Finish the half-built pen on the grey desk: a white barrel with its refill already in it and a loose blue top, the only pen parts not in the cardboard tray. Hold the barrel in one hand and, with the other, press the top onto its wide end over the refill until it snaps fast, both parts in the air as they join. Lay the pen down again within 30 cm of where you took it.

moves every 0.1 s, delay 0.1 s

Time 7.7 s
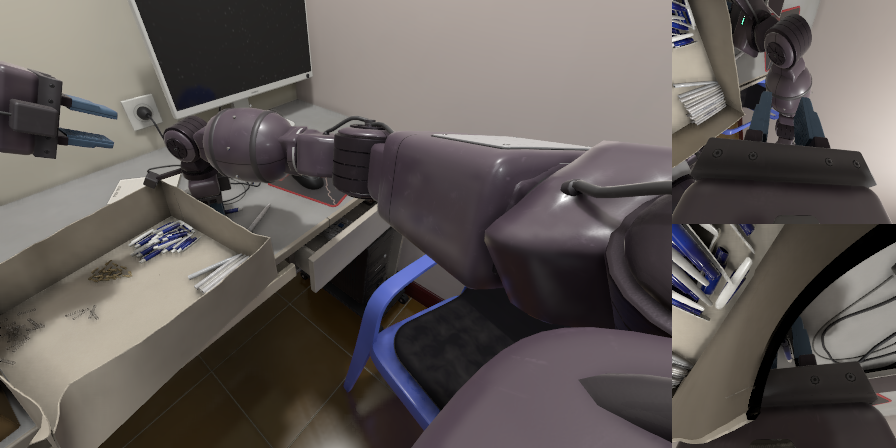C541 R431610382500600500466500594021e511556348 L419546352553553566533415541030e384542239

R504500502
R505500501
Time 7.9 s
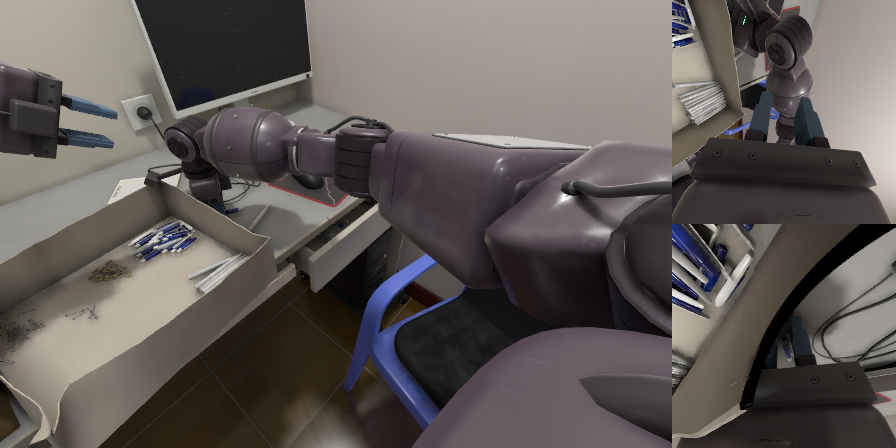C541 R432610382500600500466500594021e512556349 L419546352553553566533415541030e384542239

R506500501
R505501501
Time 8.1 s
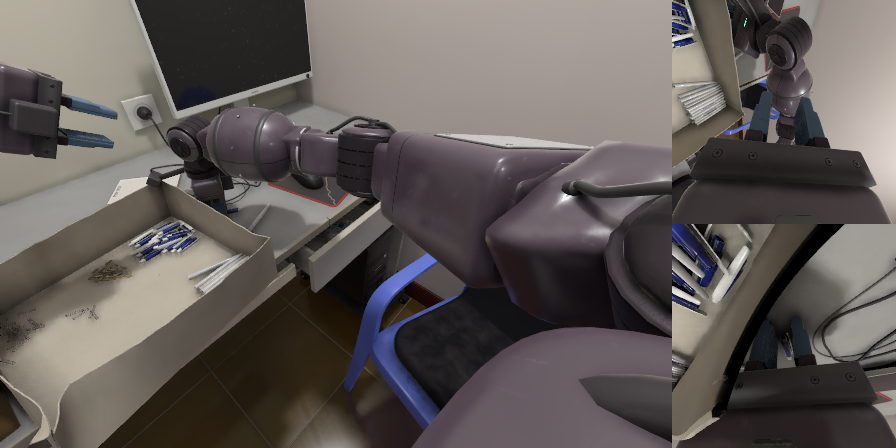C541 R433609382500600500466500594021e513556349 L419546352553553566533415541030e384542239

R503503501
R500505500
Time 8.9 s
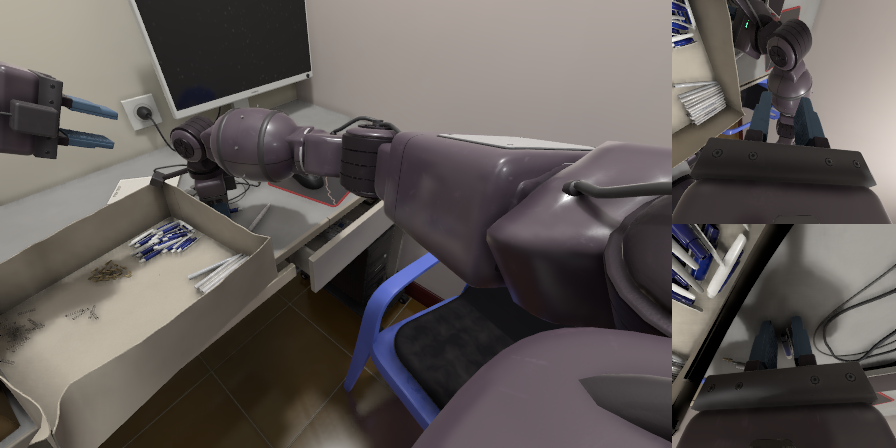C541 R434610382500600500466500594021e514557349 L419546352553553566533415541030e384542239

hold
R500500500500500500479
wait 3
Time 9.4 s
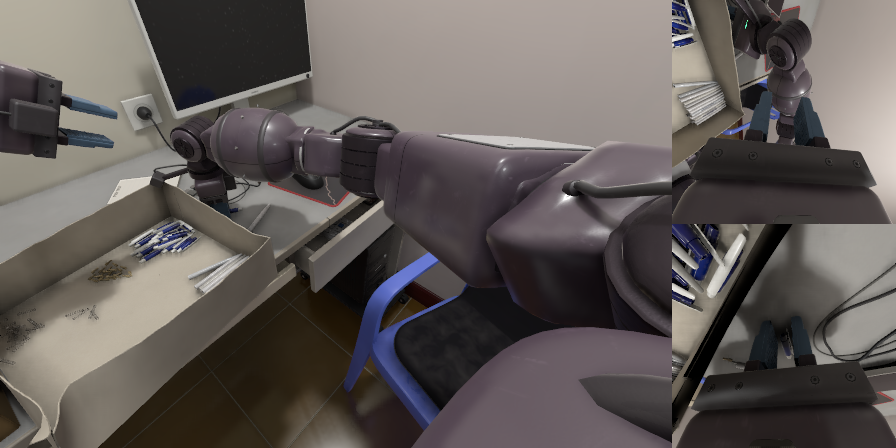C541 R434610382500600500466500594021e514557349 L419546352553553566533415541030e384542239

hold
hold
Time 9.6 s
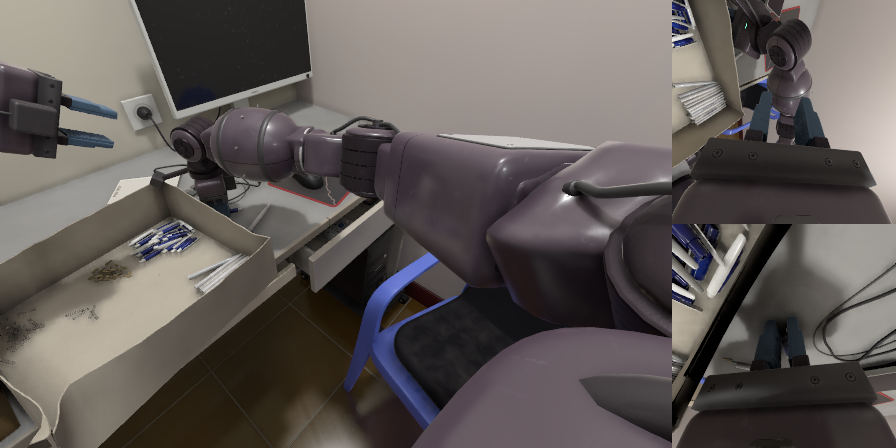C541 R434610382500600500466500594011e514557349 L419546352553553566533415541030e384542239

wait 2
R500495500
R500489500
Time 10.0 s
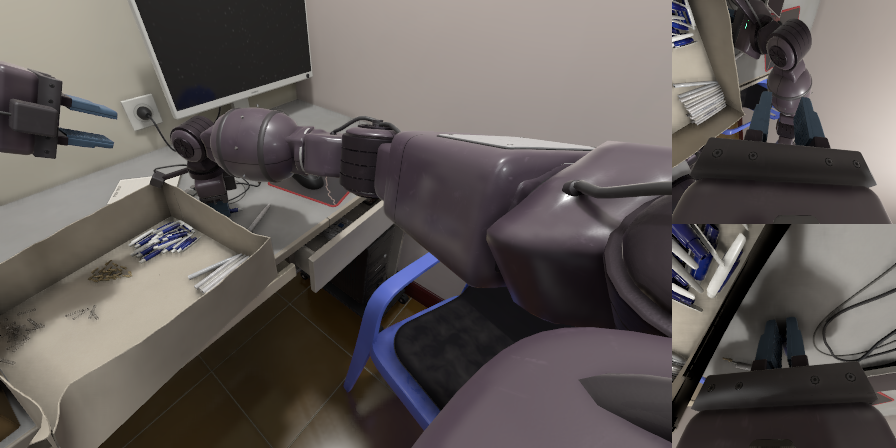C541 R434610382500600500466500594011e514557349 L419546352553553566533415541030e384542239

R501478501
R503472501500502499500
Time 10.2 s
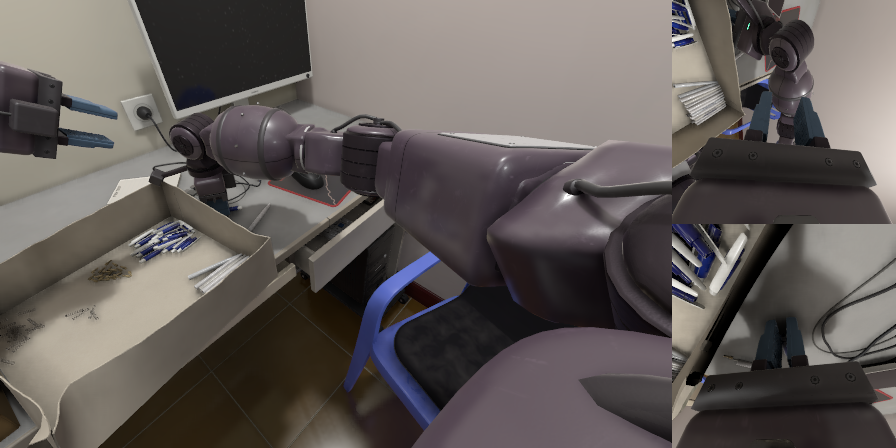C541 R434607382500600500466500594011e515555350 L419546352553553566533415541030e384542239

R504471502501512497500
R505475501501523495500
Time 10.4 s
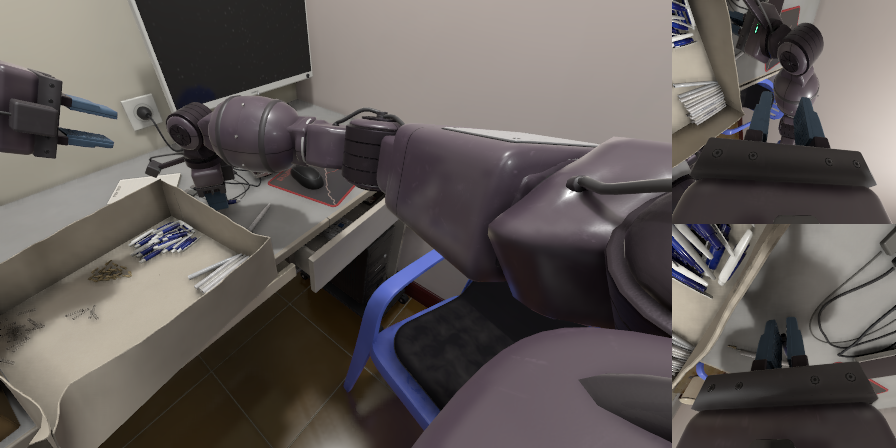C541 R435601383501600500469500595010e515552351 L419546352553553566533415541030e384542239

R506480501500531494500
R507482502500534493500
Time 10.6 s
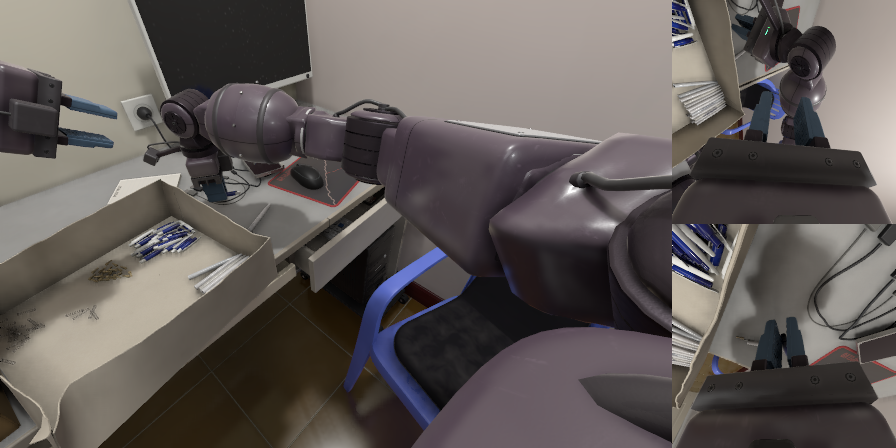C541 R436596383505600501488500599010e514551351 L419546352553553566533415541030e384542239

R507483502499534492500
R506484501499534492500
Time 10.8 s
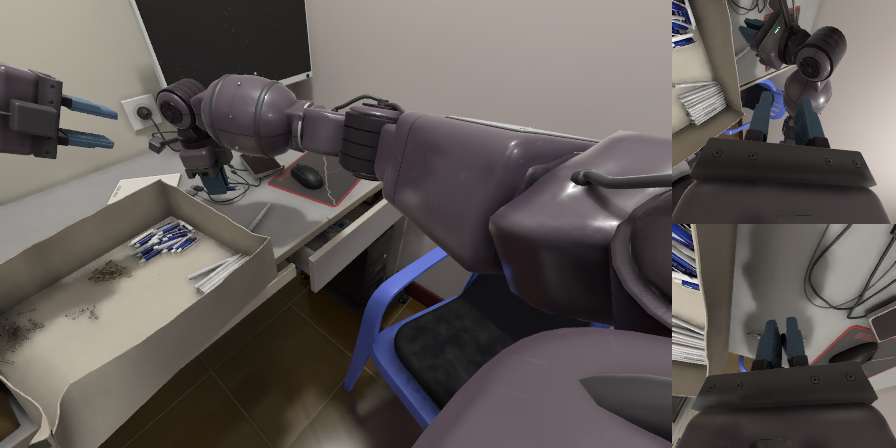C541 R437592383510600498512500599010e513549351 L419546352553553566533415541030e384542239

R507486501498534493500e492491499
R507487501497534493500e494491500
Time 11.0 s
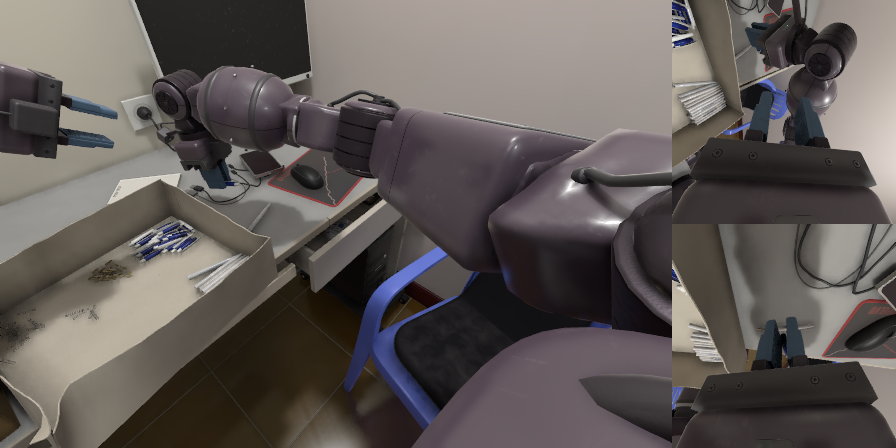C541 R439589384514599494536500593010e511547351 L419546352553553566533415541030e384542239

R507487501496534494500e495494499
R506488500495534494500e496496499
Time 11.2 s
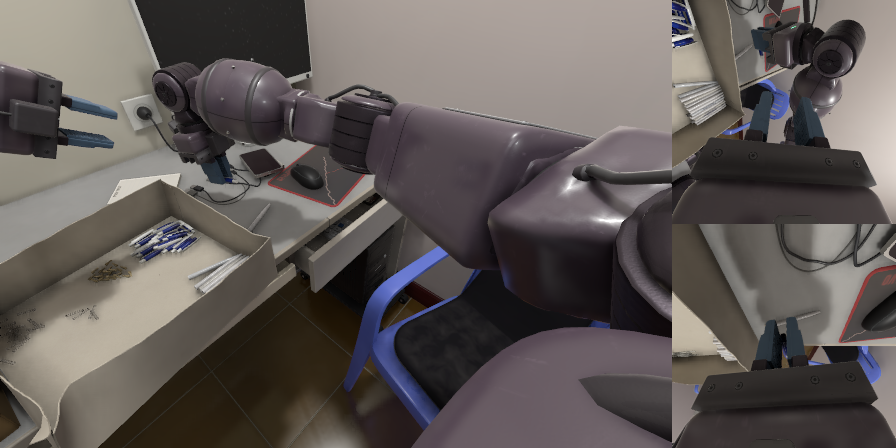C541 R440586384517598488558500582010e510546351 L419546352553553566533415541030e384542239

R506489500494534495500e500492502
R506490499494534496500e503492503
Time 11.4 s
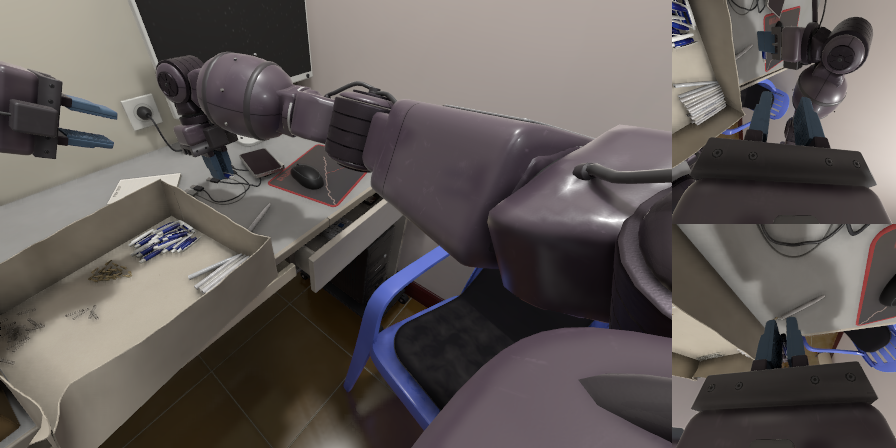C541 R442584384517597480576500565010e510545351 L419546352553553566533415541030e384542239

R505491499494534496500e506496503
R504491499493534497500e509495504
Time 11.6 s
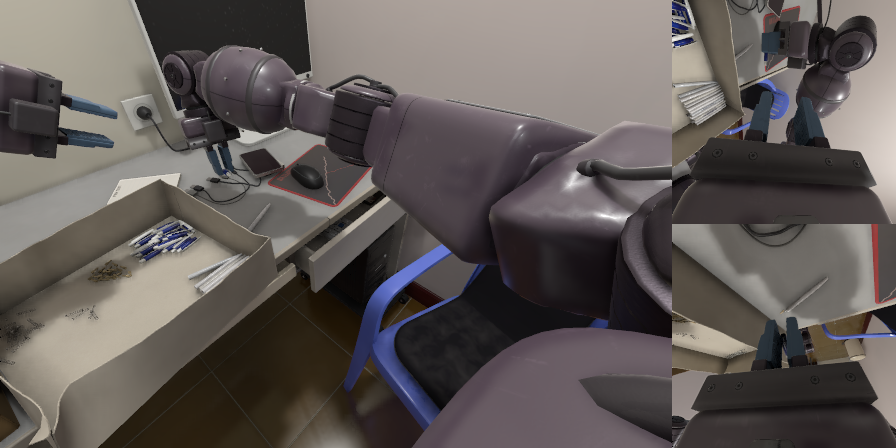C541 R443582384514595472589500545010e511543351 L419546352553553566533415541030e384542239

R503493499493535498500e513498505
R502492499493535499500e517502506
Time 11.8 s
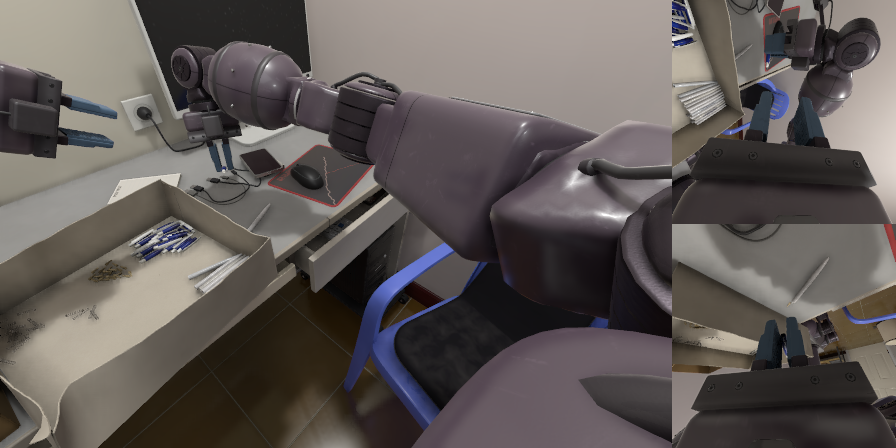C541 R443580383508593465598500522010e513543353 L419546352553553566533415541030e384542239

R501492498492534500500 L503502502
R500494498492534501500 L505506506
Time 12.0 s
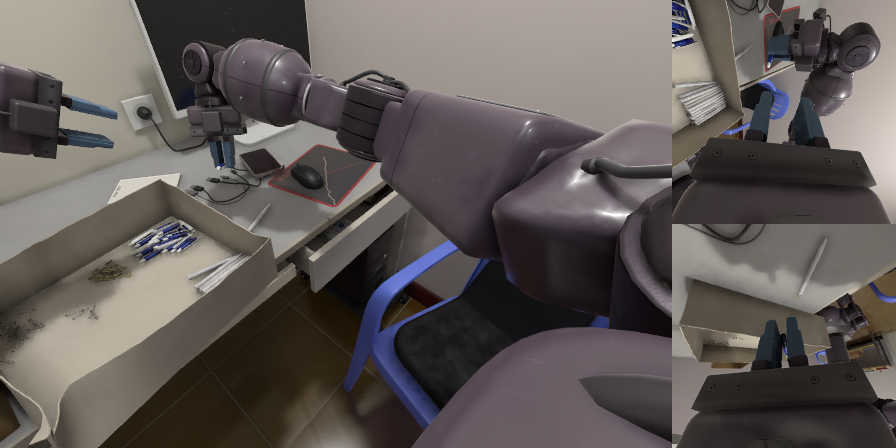C541 R444578383499592460600500497010e517544354 L419546352553553566533415541030e384542239

R499495499493534502500 L509512512
R499494498494533503500 L514516517
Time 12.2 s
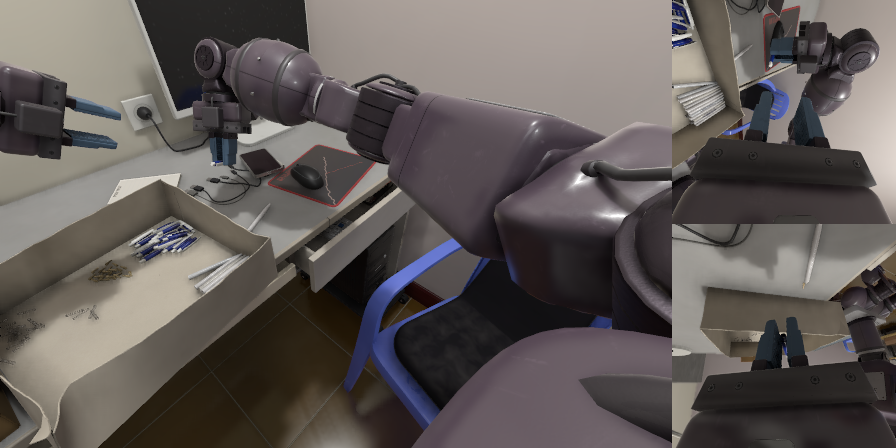C541 R444577383488589456596500473010e522547355 L420548354553553566533415541030e386543241

R498494498494529503500 L520522523
R498496498495524503500 L523527528
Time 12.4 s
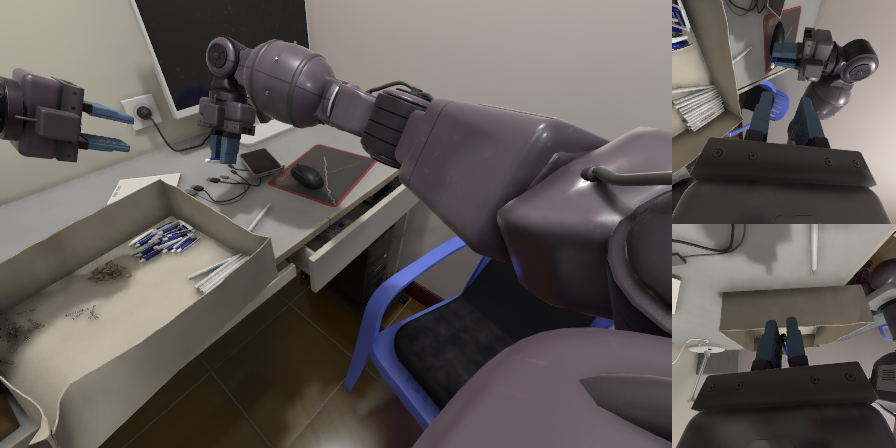C541 R443576382476587457588500452010e527549356 L423551358553553566533415541030e389545245

R496496497497514502500 L524529530
R496494495499506501500 L524528529
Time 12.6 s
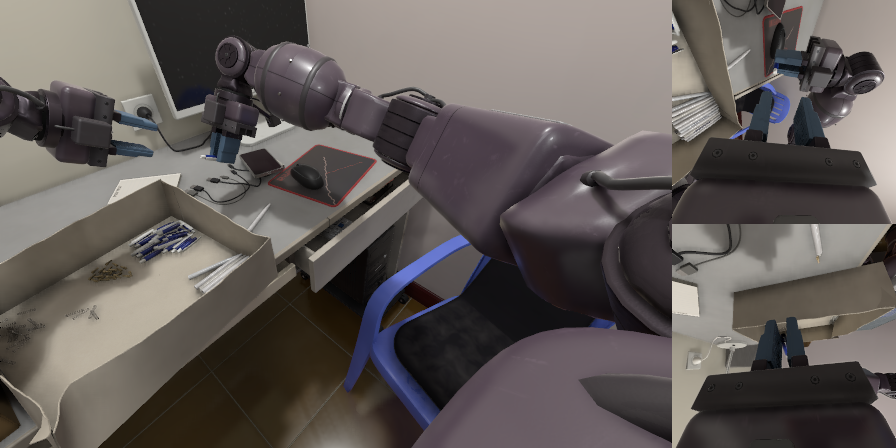C541 R443575382468585458579500439010e530551356 L428557364554553566533415541030e395547250

L521524525
L517521520
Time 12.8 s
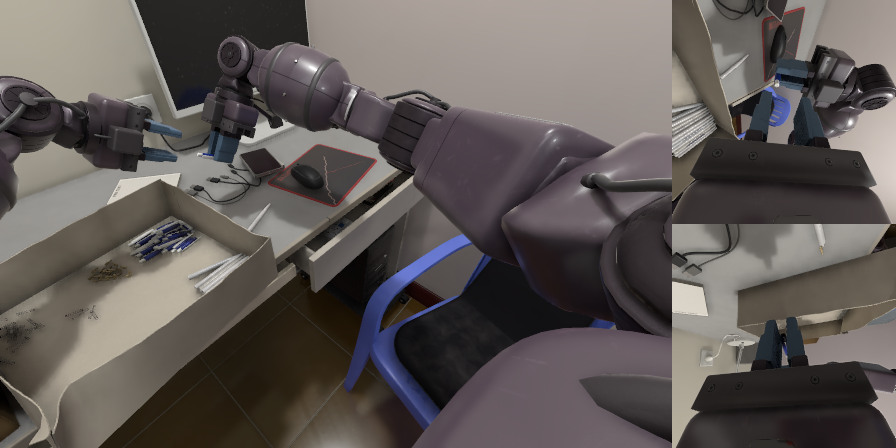C541 R442573381466585459578500437010e531550356 L433563370554553566533415541030e401549255

L511514515
L507509509
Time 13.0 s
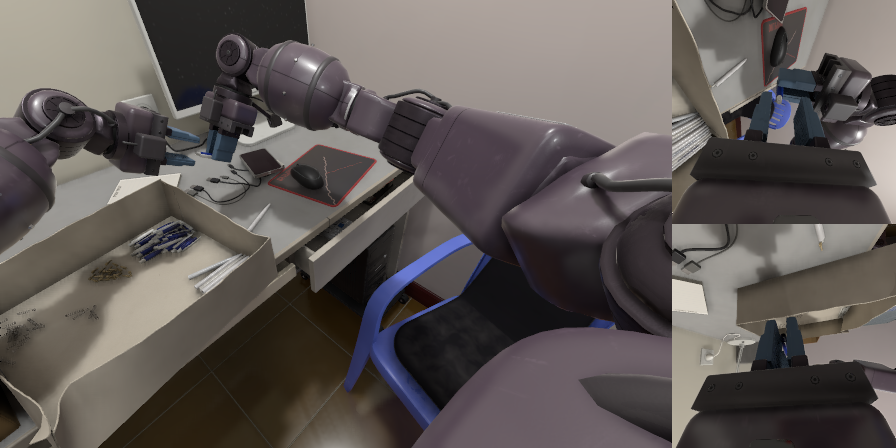C541 R442574381466585459578500437010e530550356 L436567374554553566533415541030e405550258

L503503504
hold
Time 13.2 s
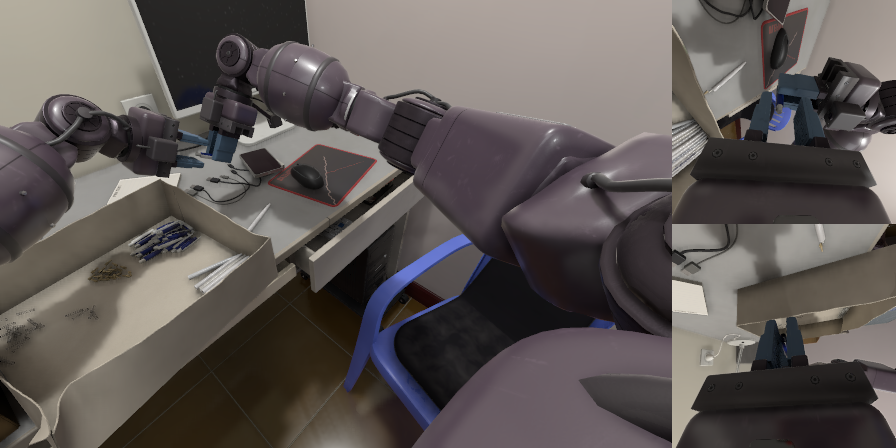C541 R442574381466585459578500437010e531550356 L437568375554553566533415541030e406550259

hold
hold
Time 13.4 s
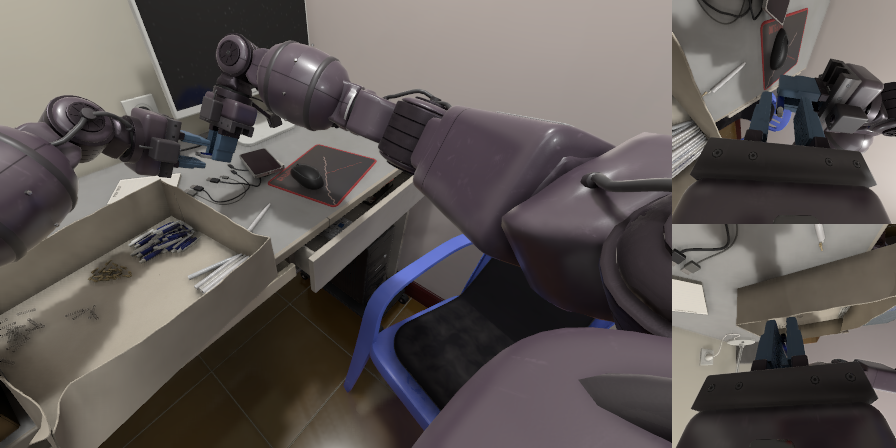C541 R442574381466585459578500437010e530550356 L437568376553553566533415541030e406550259

hold
R498497499500500499500 L500500500500500500495
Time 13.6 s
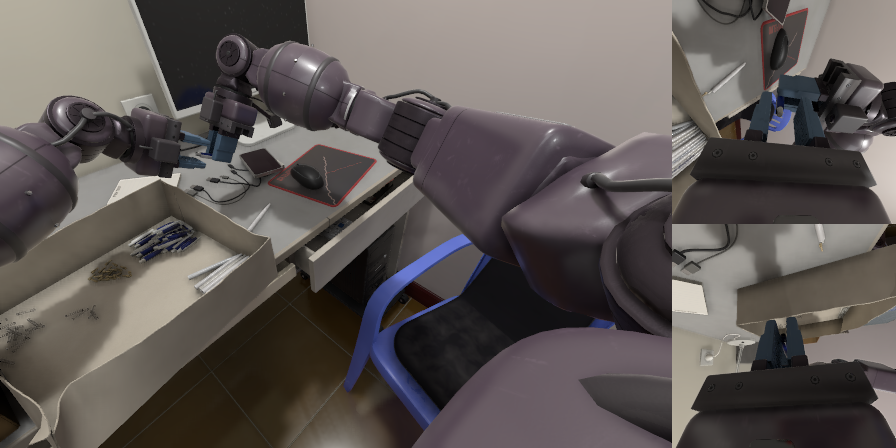C541 R442574381466585459578500437010e531550356 L437568375553553566533415541030e406550259

R497495499 L500500500500500500491
R496495499
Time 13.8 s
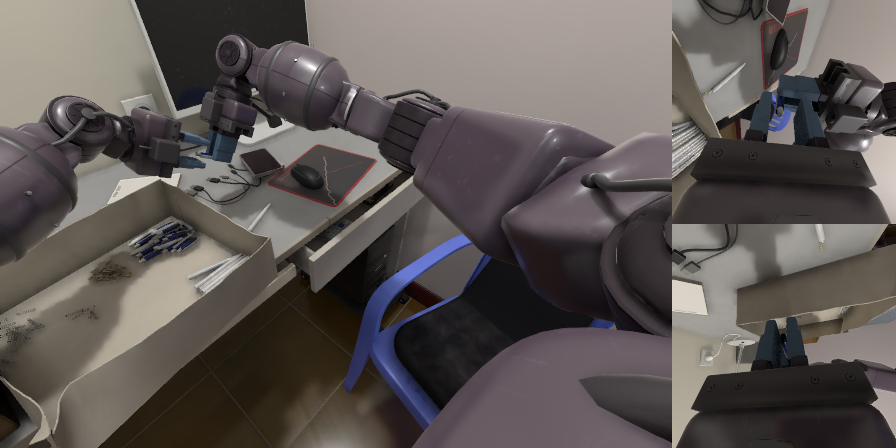C541 R441573380467585459578500437010e530550356 L437568375553553566533415541030e406550259

R497496499 L500500500500500500496
R497497499
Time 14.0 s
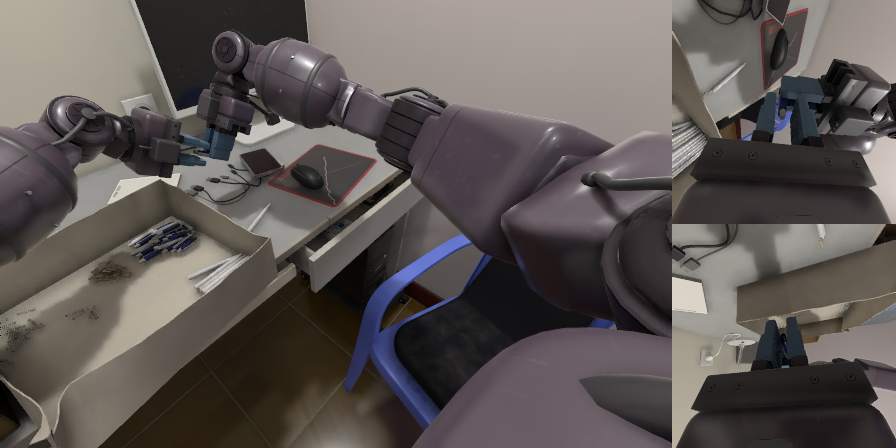C541 R441572380467585459578500437010e529549356 L437568375553553566533415541019e406550259

R498498499
R499499499
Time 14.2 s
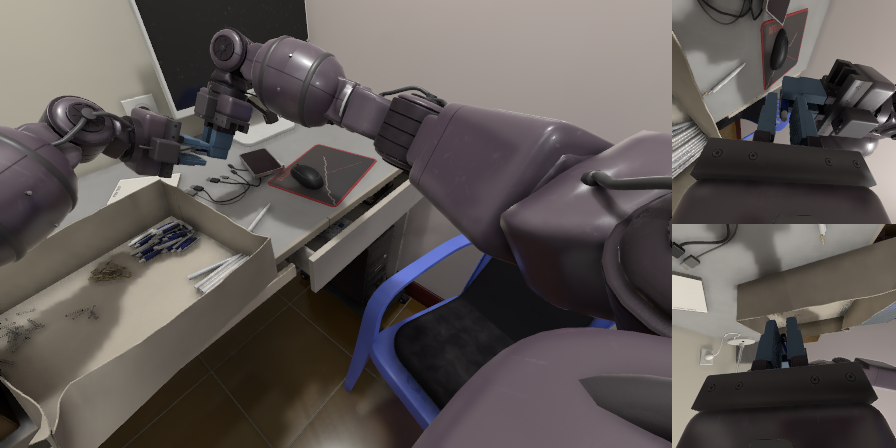C541 R440571380467585459578500437010e528549356 L437568375553553566533415541019e406550259

L500500500500500500481
hold
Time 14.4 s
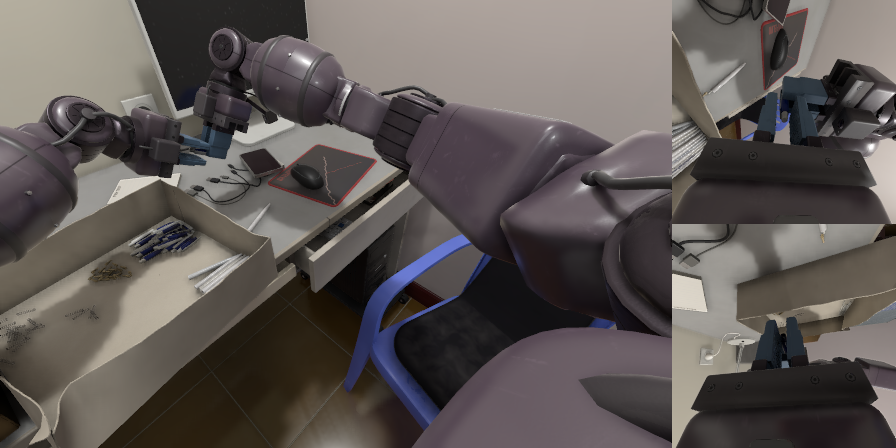C541 R440571380467585459578500437010e528549356 L437568375553553566533415541012e406550259

hold
hold
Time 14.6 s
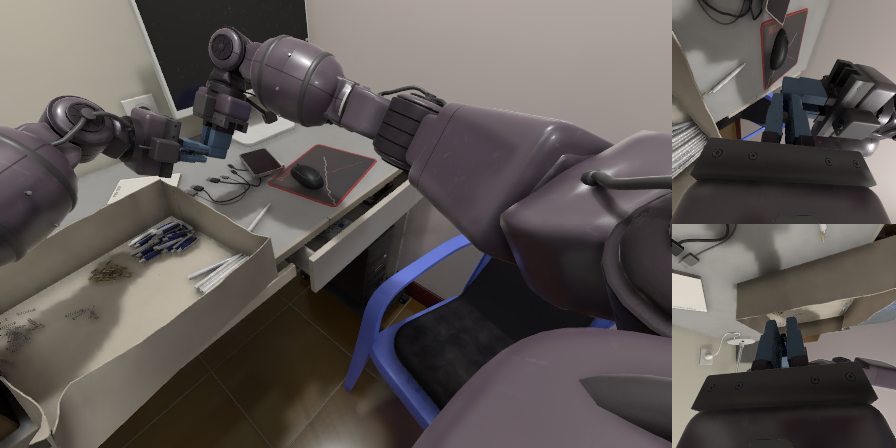C541 R440571380467585458578499437010e528549356 L437568375554553566533415541008e406550259

hold
hold
R500500500500500500516
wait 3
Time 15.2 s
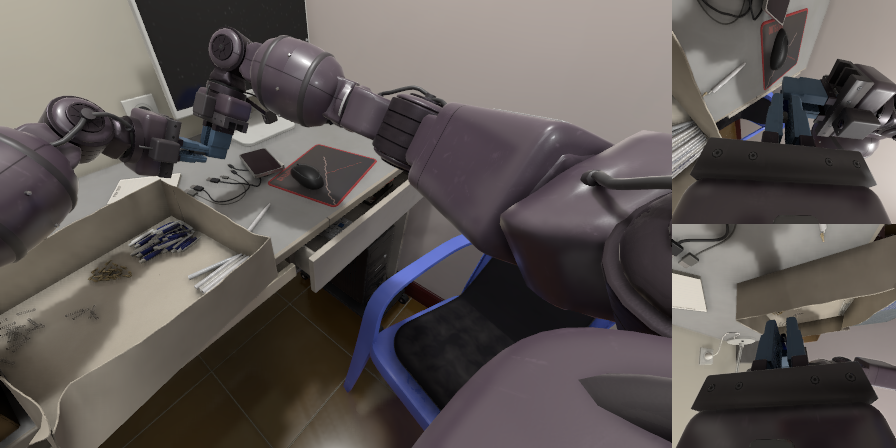C541 R440571380467585458578499437013e528549356 L437568375554553566533415541008e406550259

hold
hold
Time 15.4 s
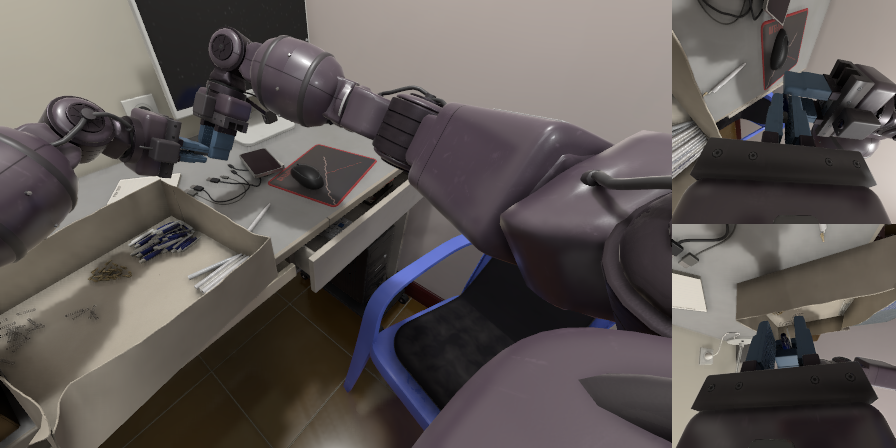C541 R440571380467585458578499437026e528549356 L437568375553553566533415541008e406550259

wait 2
L499498498
L497496496
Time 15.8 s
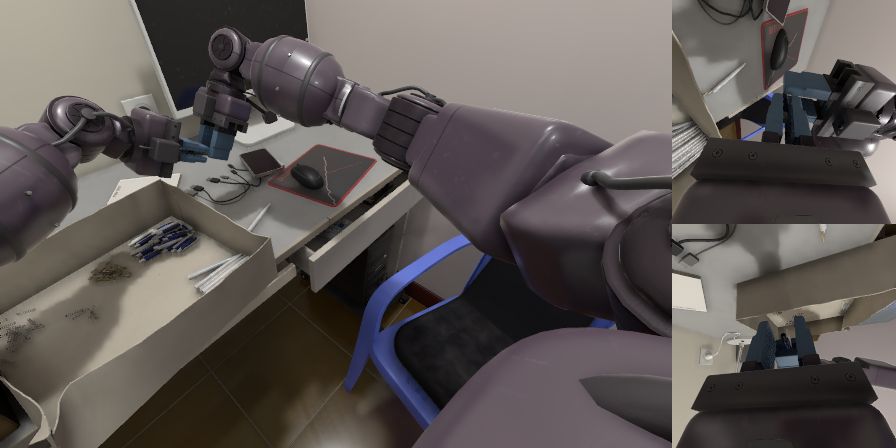C541 R440571380467585458578499437026e528549356 L437568375553553566533415541008e406550259

R502501502 L493492491
R505504504 L489487486
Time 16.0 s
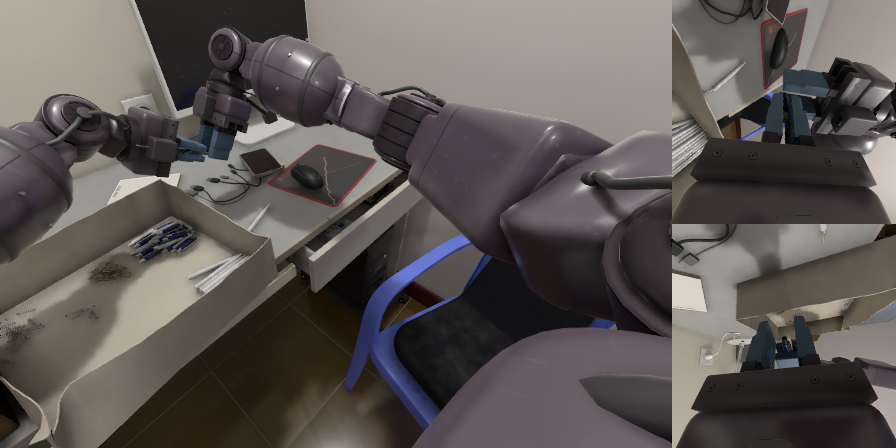C541 R440571380467585458578500437026e528549356 L436567374553553566533415541008e404550258

R510508505503497498500 L483481480
R515513504509491494500 L479476475
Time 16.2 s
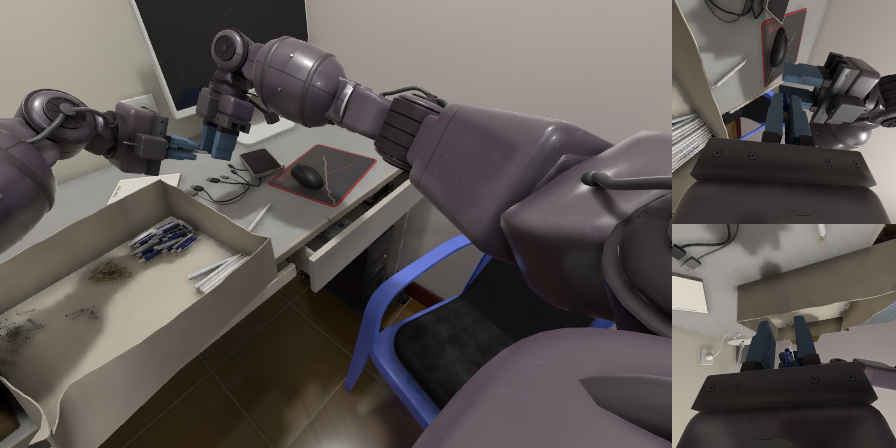C541 R442573381468586459579500438026e529549356 L433563370553553566533415541008e399549254

R521520501515485491500e511494503 L478475474
R527529496519481489500 L481477477
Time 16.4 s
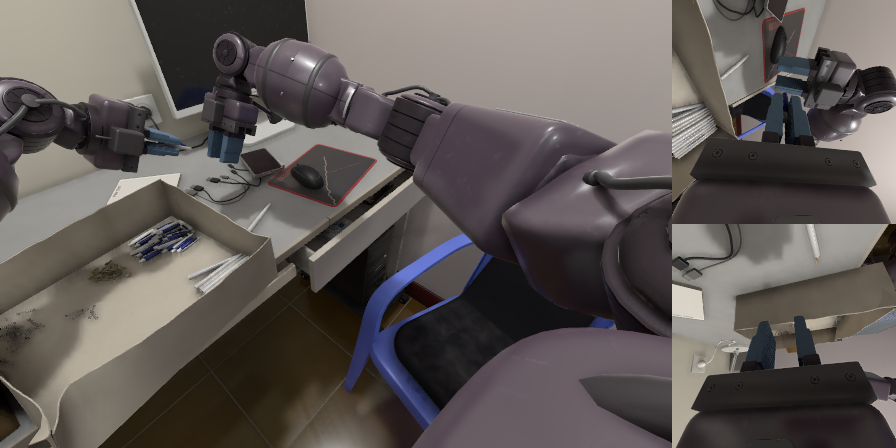C541 R446577382478591466585500447026e532548356 L428558364553553566533415541008e394547249

R528539493519480490500 L487483483
R522547491517482492500 L492490490
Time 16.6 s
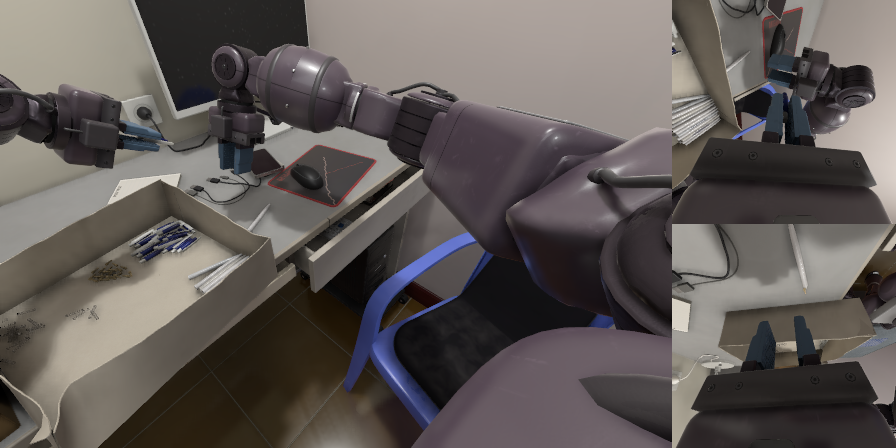C541 R452584380489597477591501459026e536549357 L425554361553553566533415541008e390546246

R514548492512488495500 L495495495
R508542494506494497500 L498497498
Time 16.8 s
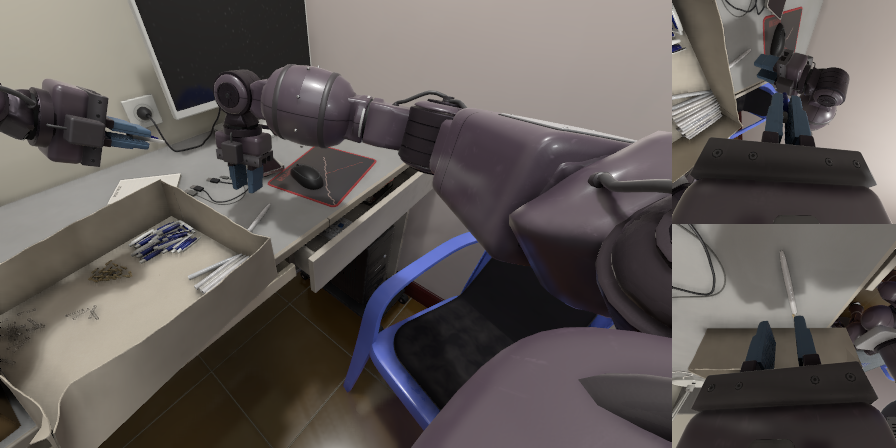C541 R455595378495599485595500469026e539553356 L424553359553553566533415542008e389545245

R504531498
R501521499
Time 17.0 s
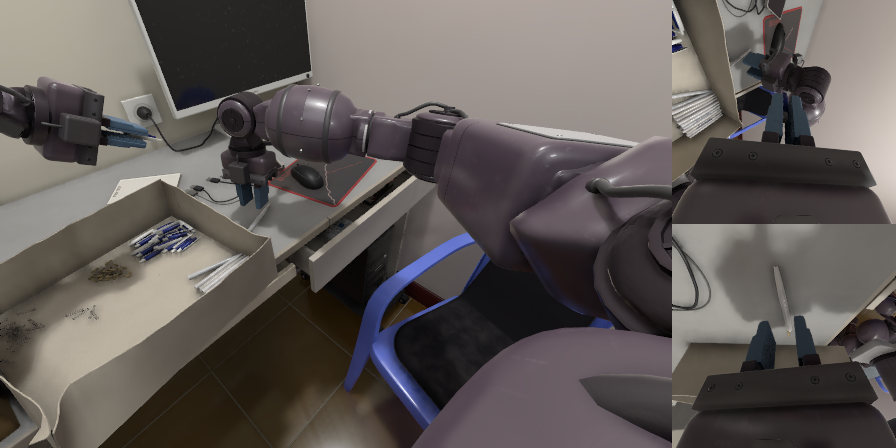C541 R456601378496599487595500470026e540556356 L424552359553553566533415541008e389545245

R500512500
R500504500
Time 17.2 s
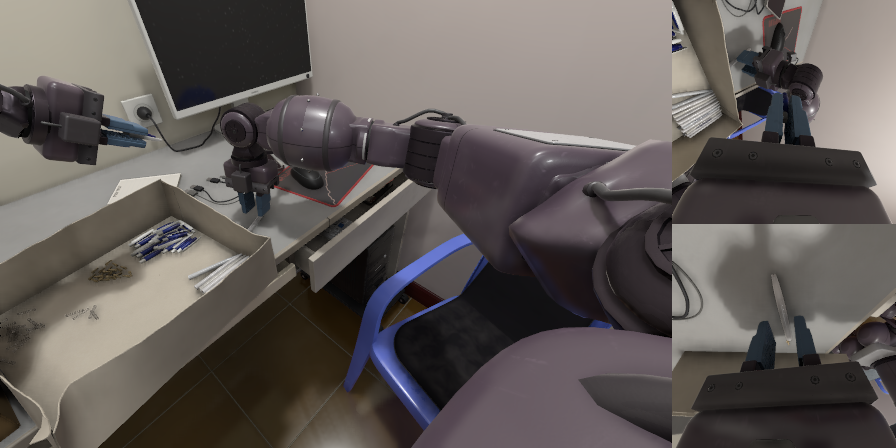C541 R456605378496599487595499470026e540557355 L424553359553553566533415541008e389545245

R500500500
hold
hold
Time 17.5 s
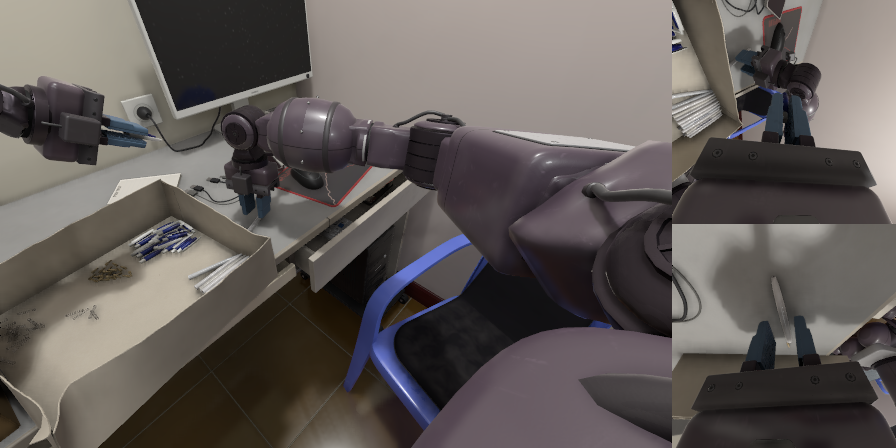C541 R456605378496599487595500470026e540557355 L424552359553553566533415541008e389545245

R500502500500500500495
R501503500
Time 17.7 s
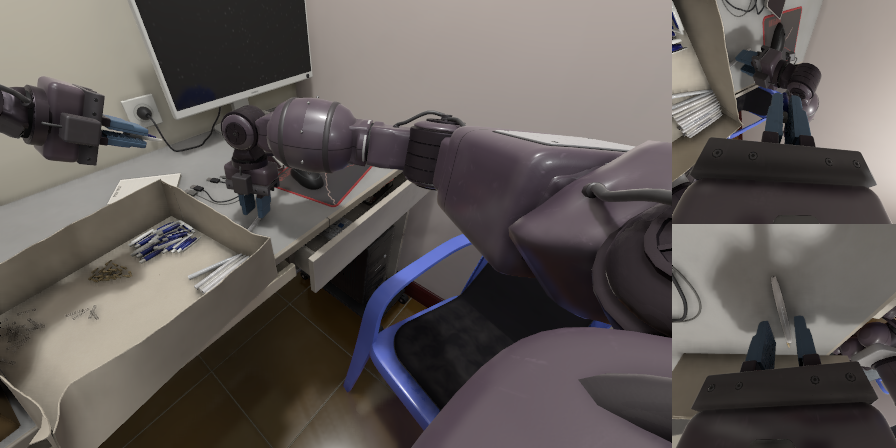C541 R456605378496599487595500470026e540557355 L424553359553553566533415541008e389545245

R501505500
R501506500
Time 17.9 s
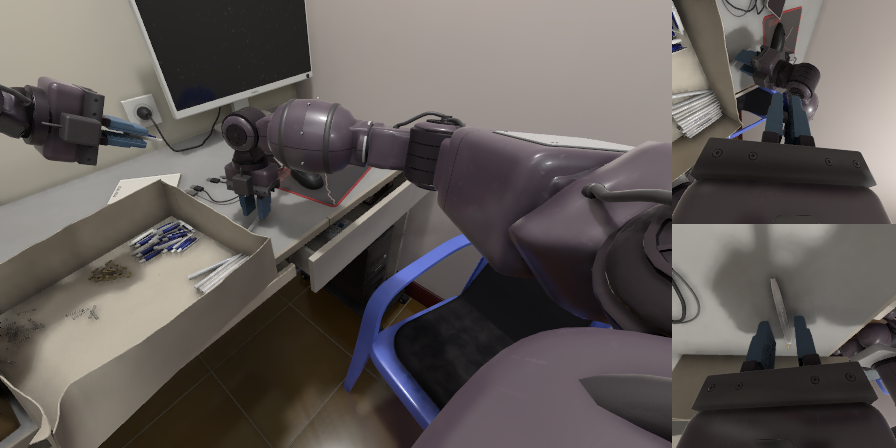C541 R456606378496599487595500470026e540558355 L424553359553553566533415541008e389545245

R501506500
R501506500
